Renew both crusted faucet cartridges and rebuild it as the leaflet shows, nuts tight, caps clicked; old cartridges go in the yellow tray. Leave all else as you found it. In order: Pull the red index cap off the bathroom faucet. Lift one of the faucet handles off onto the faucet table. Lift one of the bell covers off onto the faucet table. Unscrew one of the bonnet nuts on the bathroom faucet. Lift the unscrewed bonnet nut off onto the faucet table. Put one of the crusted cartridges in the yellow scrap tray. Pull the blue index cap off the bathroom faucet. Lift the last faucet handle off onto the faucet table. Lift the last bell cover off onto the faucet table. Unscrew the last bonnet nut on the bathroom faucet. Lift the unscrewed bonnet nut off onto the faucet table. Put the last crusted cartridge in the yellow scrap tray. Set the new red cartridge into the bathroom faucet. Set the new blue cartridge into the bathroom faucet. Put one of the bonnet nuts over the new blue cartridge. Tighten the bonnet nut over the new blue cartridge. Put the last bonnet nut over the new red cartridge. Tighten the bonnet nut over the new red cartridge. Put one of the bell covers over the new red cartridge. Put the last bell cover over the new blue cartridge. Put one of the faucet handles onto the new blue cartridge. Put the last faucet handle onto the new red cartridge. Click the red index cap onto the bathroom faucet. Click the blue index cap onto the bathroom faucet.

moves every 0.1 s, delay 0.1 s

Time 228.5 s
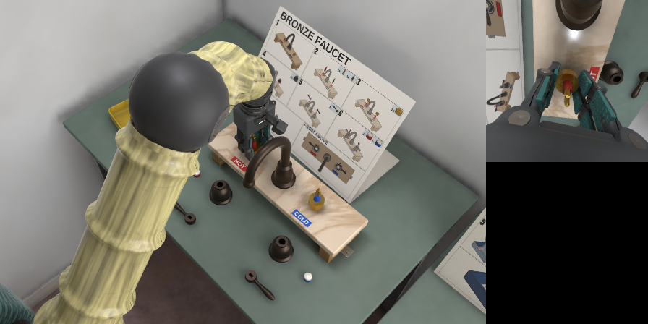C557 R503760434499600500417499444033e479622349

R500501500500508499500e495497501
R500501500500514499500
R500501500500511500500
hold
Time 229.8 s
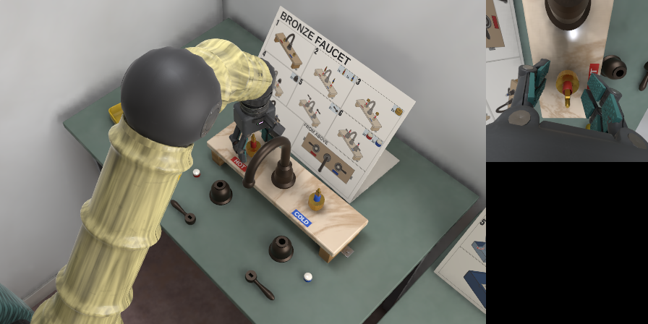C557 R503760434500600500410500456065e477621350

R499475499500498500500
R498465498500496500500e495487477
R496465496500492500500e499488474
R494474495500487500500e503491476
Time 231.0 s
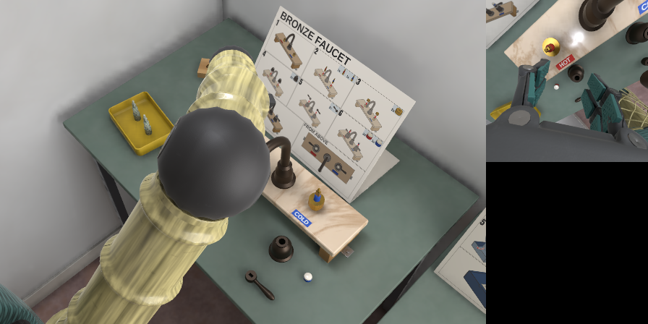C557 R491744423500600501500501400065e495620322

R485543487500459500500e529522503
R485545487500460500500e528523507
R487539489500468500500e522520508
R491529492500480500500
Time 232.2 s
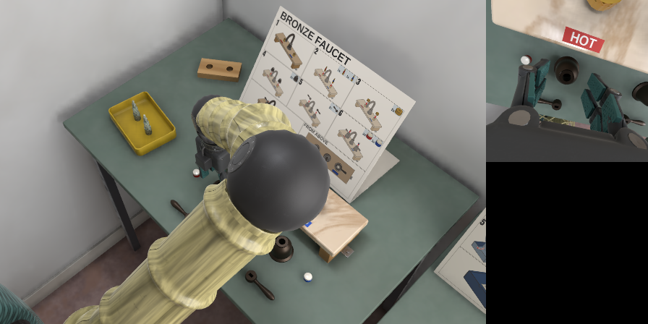C557 R482767416500600500568500427065e507632328

R500523500e502508512
R500524500499500500500e502508513
R500519500e501506511
R499513500
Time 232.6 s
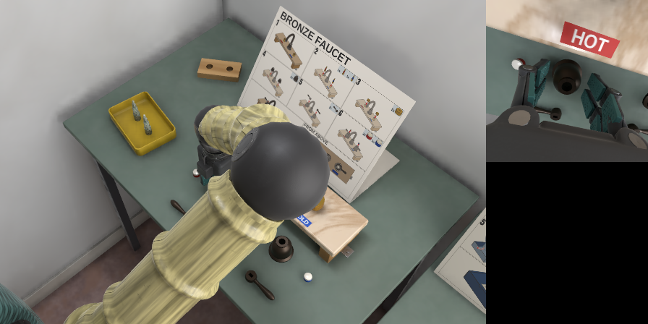C557 R483777416499600499568500427065e508636335

R499506500
hold
R500501500
hold
R500501500500500500460
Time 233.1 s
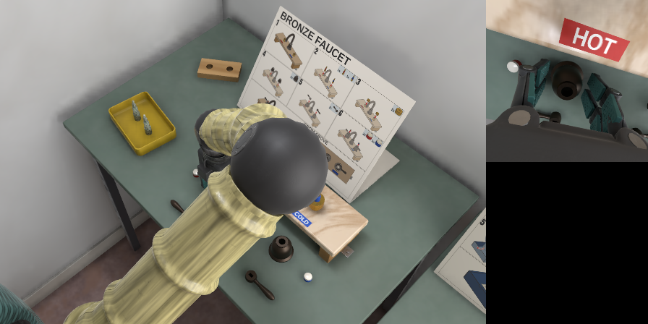C557 R482779416499600499568500427065e508636336

R499501500500500500460
R499501500500500500460
R500501500500500500460
R500500500500500500490
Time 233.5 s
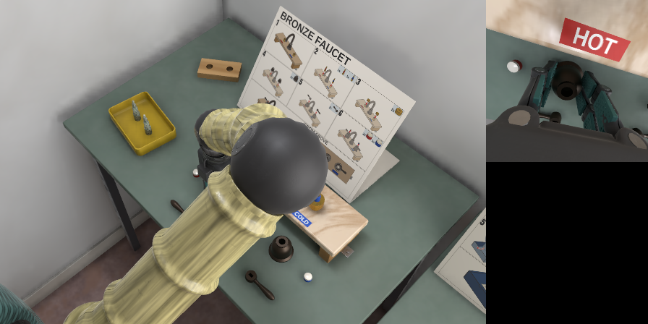C557 R482779416499600499568500427043e508636336

R500494500500500500490
R500486500500500500490
R501474501e501492480
R502464503e501491475
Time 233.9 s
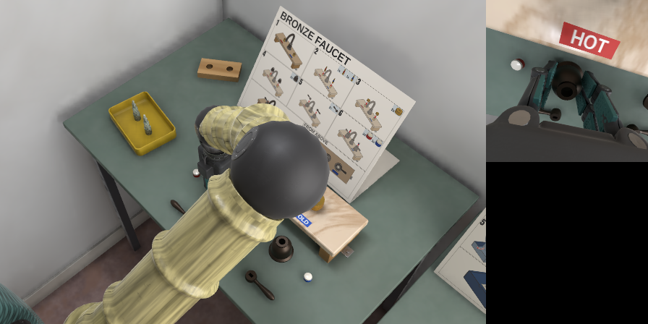C557 R483775416499600499568500427043e508635333

R505457505e501490473
R507454507500500500500e501491474
R512455512e501493479
R517457516e500496485
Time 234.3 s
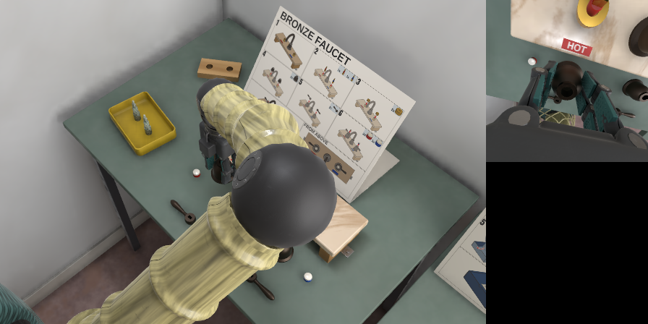C557 R485755419499600500568501427043e509631323

R519460518e500498490
R521463520500500499500e500499495
R524472522
R525484524
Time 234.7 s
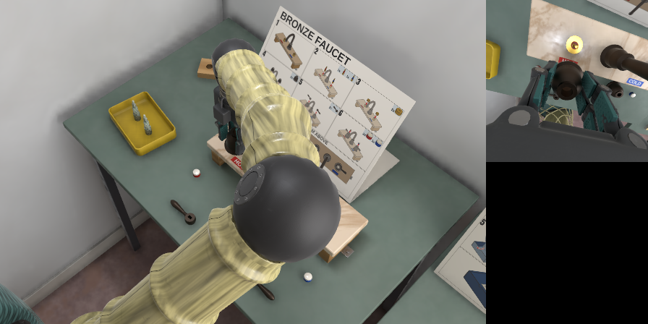C557 R495738427499600500568500427043e509630318

R520499520
R513511513
R506525506e506509510
R502534502e508511510
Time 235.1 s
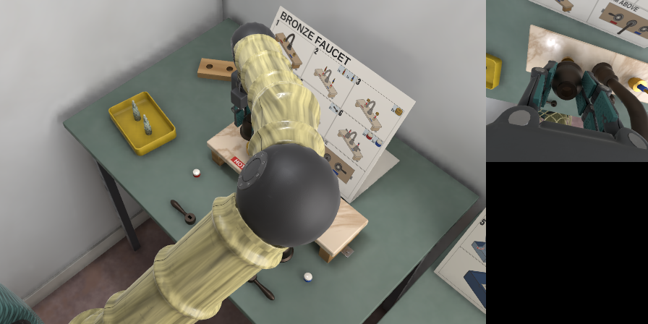C557 R503739434499600499568500427043e510633324

R500533501
R499524500
R498511499
R499503500
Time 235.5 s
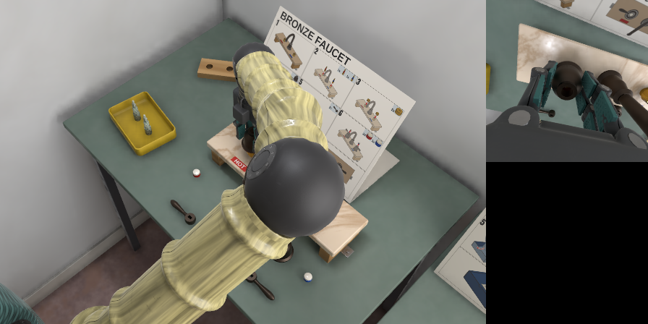C557 R503751434500600500568500427043e512637328

hold
hold
hold
R500501499
R500502499500499501500
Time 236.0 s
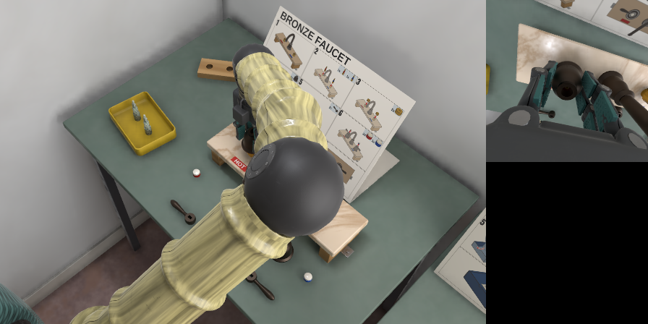C557 R503751434500600500568500427043e512637329

R500504500
R500505500
R499506500
R499505500
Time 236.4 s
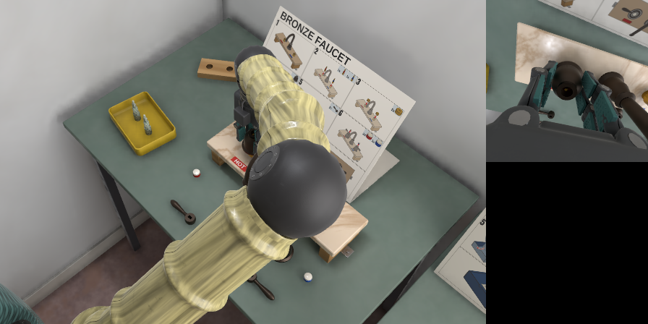C557 R503753434499600500569501427043e513638329

R499505500
R500506500
R500506500
R499505500
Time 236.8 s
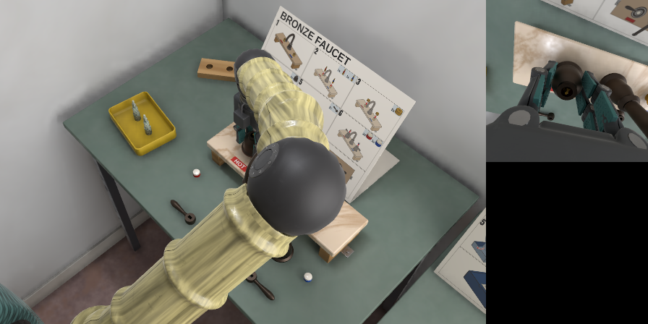C557 R503755434499600500569501427043e513638330

R499505500
R499505500
R500505500
R500505500
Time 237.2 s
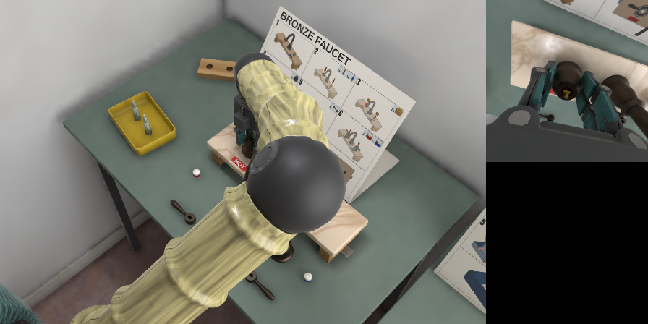C557 R503757434499600500568501427043e513639331

R499506500e502502500
R499506500e502503501
R500506500e501502501
R499505500e501501501
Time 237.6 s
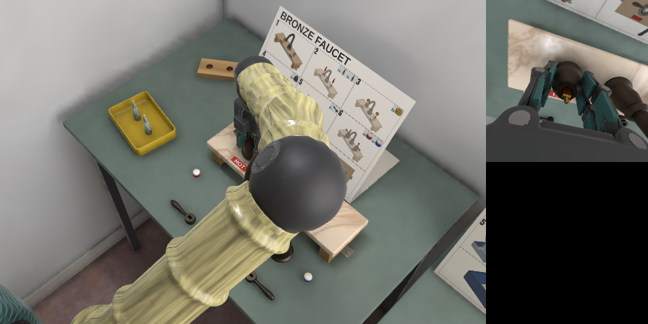C557 R503759434499600500568501427043e514640332

hold
hold
hold
R500502499500501500521
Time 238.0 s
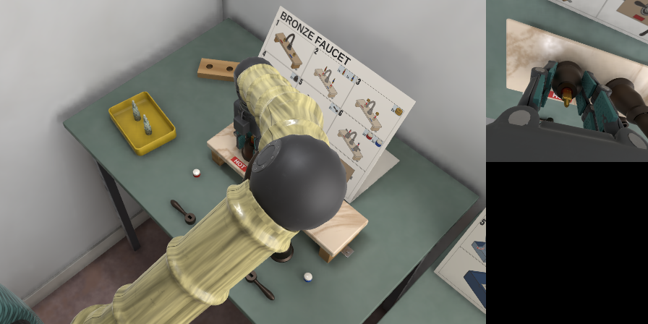C557 R503760434499600500569500427043e514640332

hold
hold
hold
R499495500
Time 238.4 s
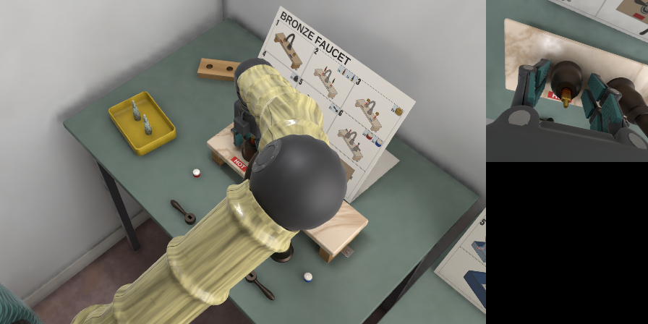C557 R503761434499600500568500427065e514640332

R499486500
R499475500
R498467499e497490484
R493471493
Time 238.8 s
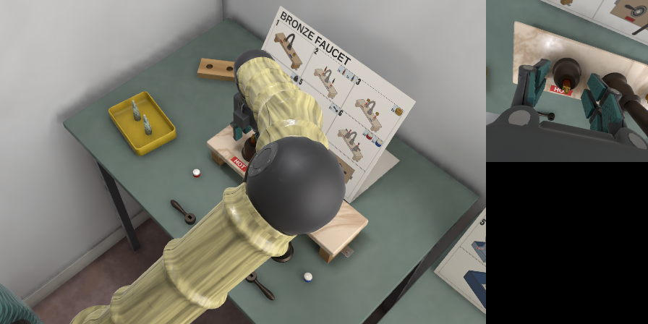C557 R503753434499600500568500427065e513638330

R485486484
R475499475
R467507468e494488480
R463510462e494488479
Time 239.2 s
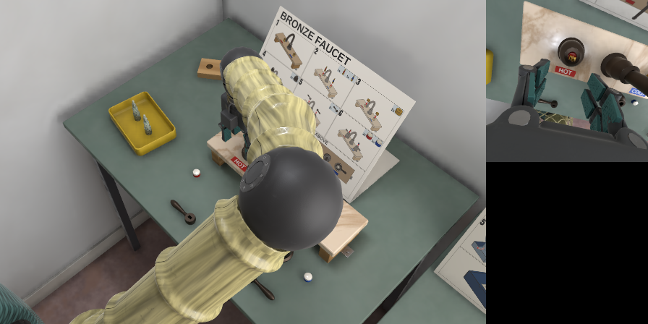C557 R495747426499600500568501427064e511633322

R463511461e492487480
R466511459e491487479
R472512455e494489474
R482511451e498492468
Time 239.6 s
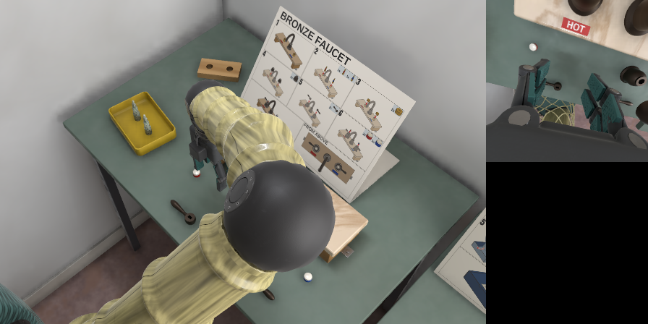C557 R478753406499600500568500427064e506626311

R494511448500500500500e503497460
R502510457
R505506474
R506504487e511509483
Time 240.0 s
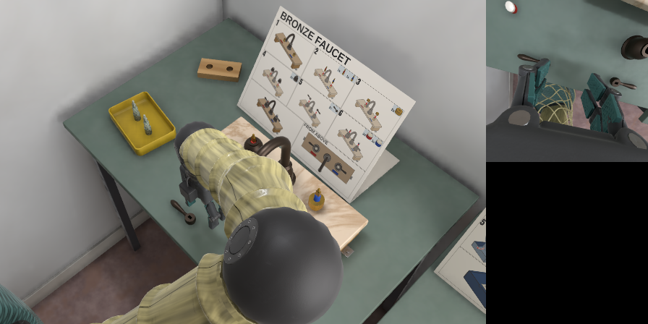C557 R477756388499600501568501427064e507625297

R506503490e526522481
R507504489e538536477
R507504489e545549475
R507504490e547558474
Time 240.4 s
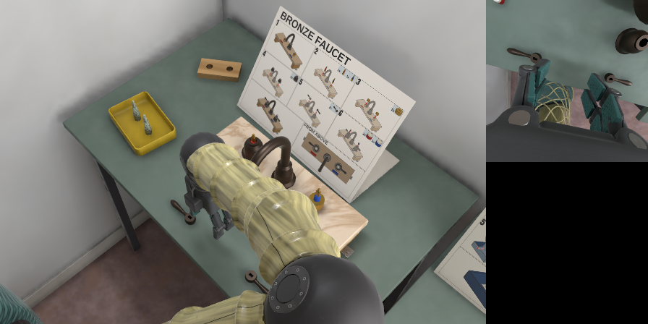C557 R480757384499600500568501427064e517634290

R506503490e541558476
R507504489e535557478
R512504489e533562478
R516505489e531569477
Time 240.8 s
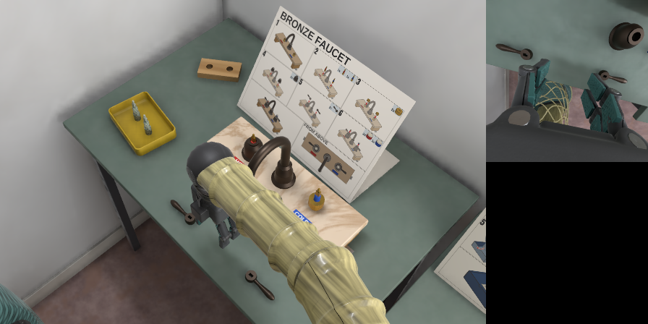C557 R483758379499600500568501427064e536660279

R518506489e526572478
R518506489e520571481
R520505490e515569483
R529507493e510571485
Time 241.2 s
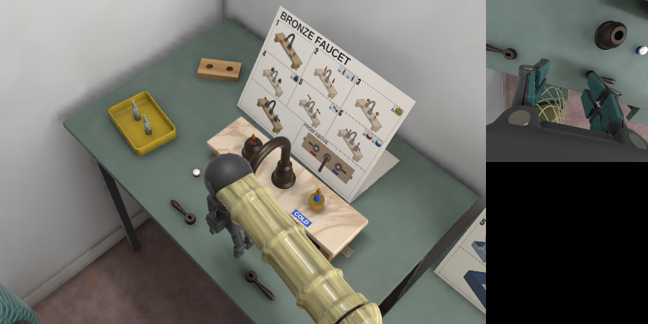C557 R491760374499600500568501427065e548692269

R538509496e506571485
R543510503e502550490
R544509511
R538510514
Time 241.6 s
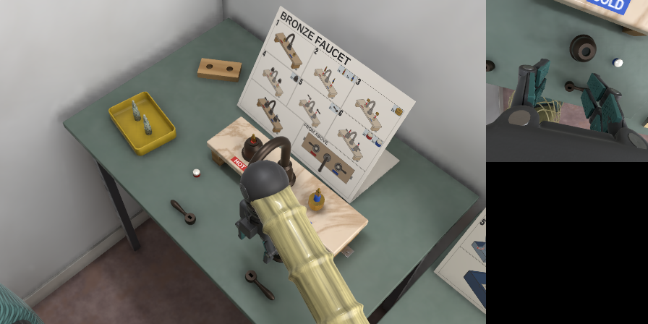C557 R508763374498600500568502427064e551723263

R526511512
R514509507500500498500
R505504503
hold
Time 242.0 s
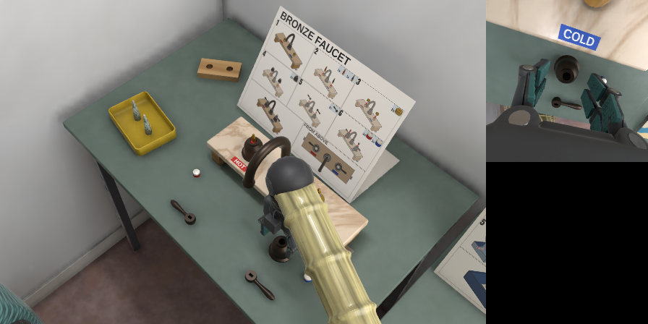C557 R518767378499600500568500427064e551723263

hold
hold
hold
hold
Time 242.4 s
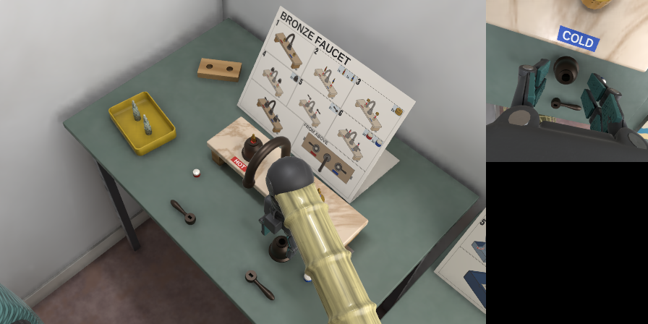C557 R518767378500600500568500427064e551723263

R499500501
hold
hold
hold
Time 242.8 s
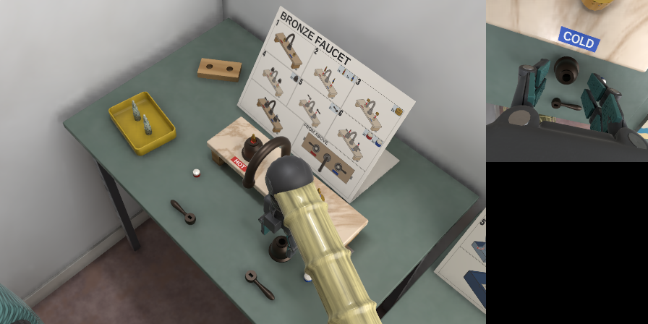C557 R518767378500600500568500427064e551722263

R499508500
R498517500
R498523500
R499524500
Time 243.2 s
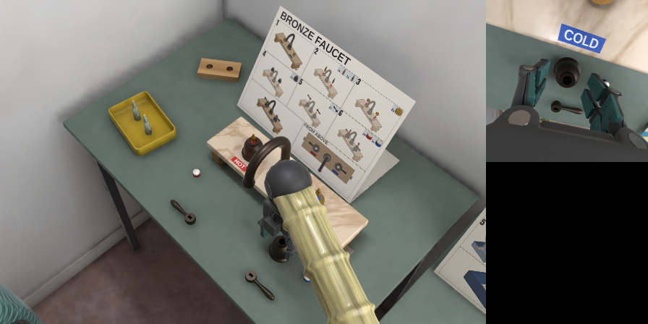C557 R517773378500600500568500427064e551724263

R499520500
R499513500
R499506500
hold
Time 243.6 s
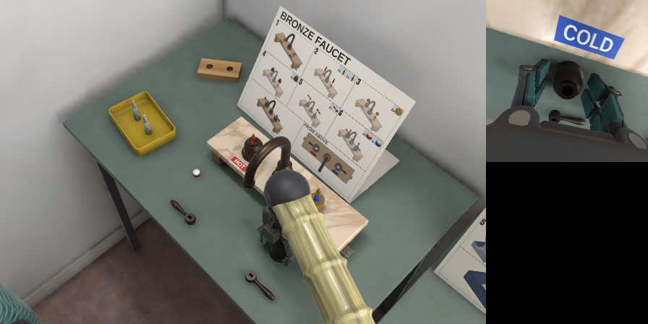C557 R517779378500600500568500427065e551725262

hold
R500500500500500500460
R500501500500500500460
R499501500500500500460
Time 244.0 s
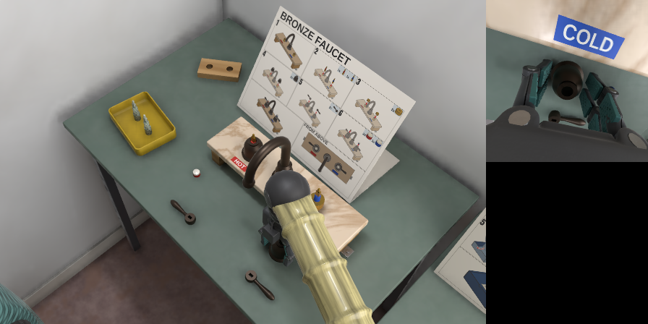C557 R518779378500600500568500427044e551726262

R499501500500500500490
R499500501500500500490
R500494501500500500490
R500486500
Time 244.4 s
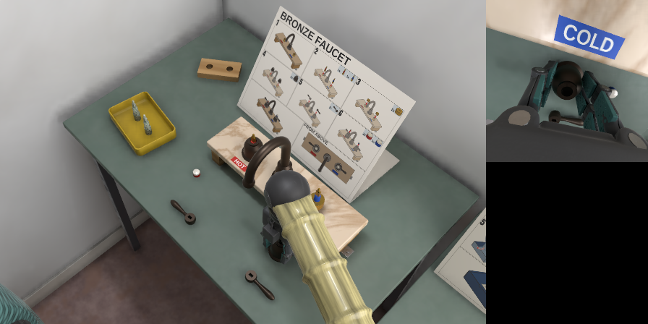C557 R517779378499600500568500427043e551726262

R500474501
R501464502e501483505
R504457505e502480507
R507454507e501477509
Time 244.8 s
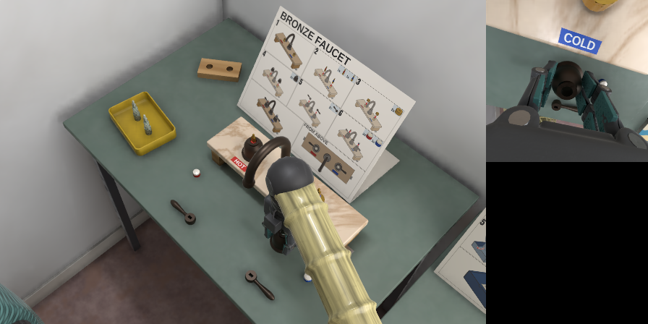C557 R518764379500600500568501427043e551721264

R512451513e501470514
R516454517e500468518
R518460519
R520463520500500500500
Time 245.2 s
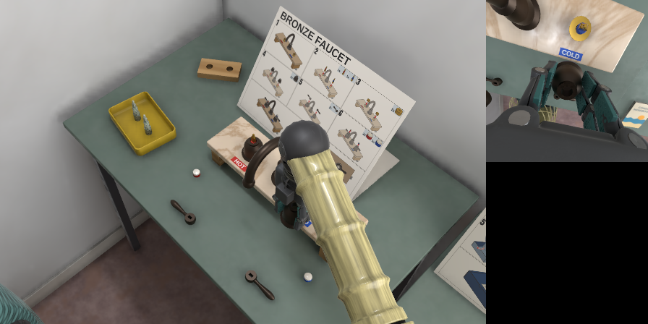C557 R524746384499600500568500427043e551712268

R523472523
R524483525
R520498520
R513511513
